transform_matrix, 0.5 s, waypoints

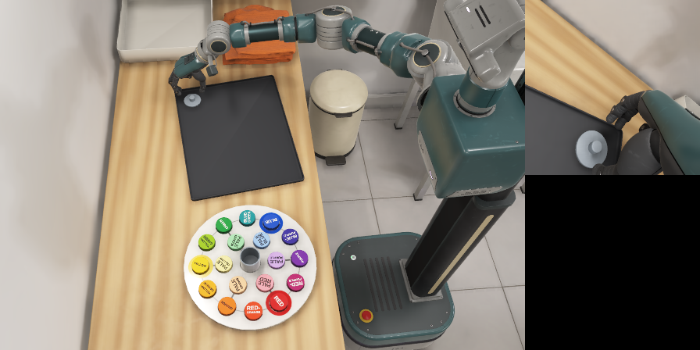R 650 -485 60, 0 -1 -100, 100 -8 0, 55, tips 15 12 124, 24 82 125, 7 81 125, -10 40 66, -21 39 59. Base. Camera 532 599 1232, -5 -54 -84, -99 11 -1
matrix: 0.078 0.997 0.000 0.650 0.997 -0.078 -0.006 -0.485 -0.006 0.000 -1.000 0.060; gripper: 0.055; thumb: 0.015 0.012 0.124; index: 0.024 0.082 0.125; middle: 0.007 0.081 0.125; ring: -0.010 0.040 0.066; little: -0.021 0.039 0.059
base: 0.000 0.000 0.000

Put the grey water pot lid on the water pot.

matrix: 0.078 0.997 -0.001 0.649 0.997 -0.078 -0.007 -0.484 -0.007 0.000 -1.000 0.041; gripper: 0.033; thumb: 0.015 0.024 0.124; index: 0.024 0.069 0.125; middle: 0.007 0.069 0.125
base: -0.001 0.000 0.000
